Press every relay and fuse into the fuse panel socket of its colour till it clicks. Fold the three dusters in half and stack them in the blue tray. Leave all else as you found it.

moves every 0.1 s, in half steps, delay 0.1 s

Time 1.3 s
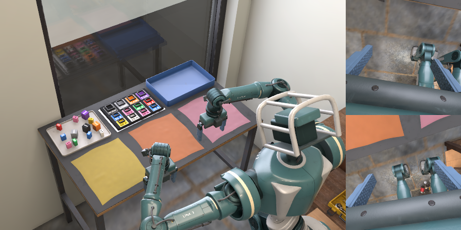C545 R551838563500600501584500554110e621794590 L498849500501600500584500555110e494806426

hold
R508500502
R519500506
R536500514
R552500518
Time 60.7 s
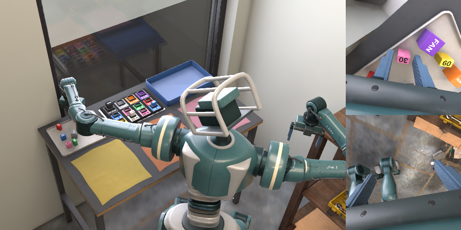C545 R651839557500600500596500470110e686805494 L391869612500600500597500477037e423805544

hold
hold
L500500500500500500463
hold
hold
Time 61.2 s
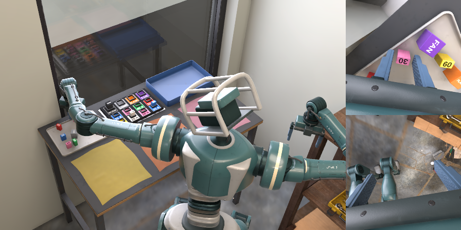C545 R651839557500600500596500470110e686805494 L391870612500600500597500477031e423805545

hold
hold
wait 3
L500488500
L500474500
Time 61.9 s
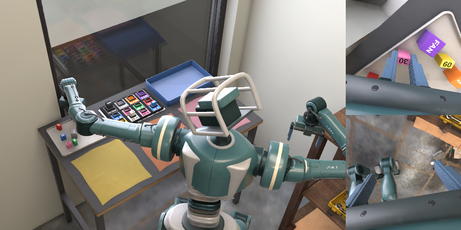C545 R651839557500600500596500470110e686805494 L391870612500600500597500477022e423805545

L500454500
L503444500500498500500e497506497
L518440504500492500500
L538448510500484500500
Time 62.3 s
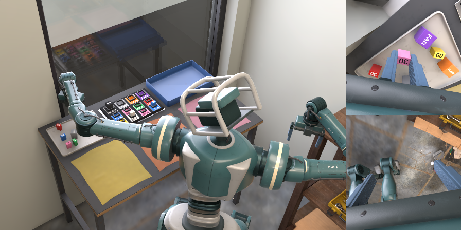C545 R651839557500600500596500470110e686805494 L392860612500600500598500478022e423805544

L556468515499478501500
L568488518500474500500
L572498519499470499500
L572498519499470499500
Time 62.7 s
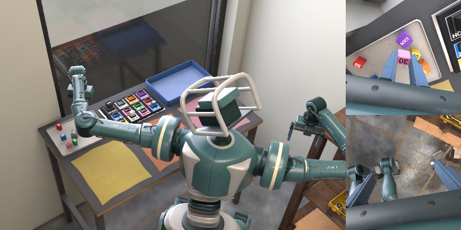C545 R651839557500600500596500470110e686805494 L404854616499600500600501495022e423805543

L573498521499470499500
L575498522500470500500
L575498522500470500500
L572498522501470499500
